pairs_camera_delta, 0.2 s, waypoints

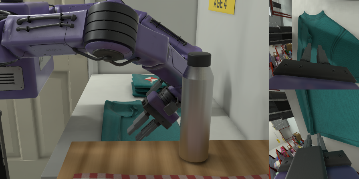R 2 124 847, -70 69 16, 71 66 26, 22. L 67 27 1153, -70 70 16, 71 65 26, 22. Base. Camera 425, 0 -95 -30

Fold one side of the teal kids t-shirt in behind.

R: position x=-18 y=-3 z=-2 rotation rx=+0.8 ry=+3.2 rz=-10.2 grip=-16 | L: position x=-24 y=-2 z=-4 rotation rx=+0.9 ry=+3.5 rz=-9.8 grip=-16 | base forward=+0 left=+0 turn_left=+0.0
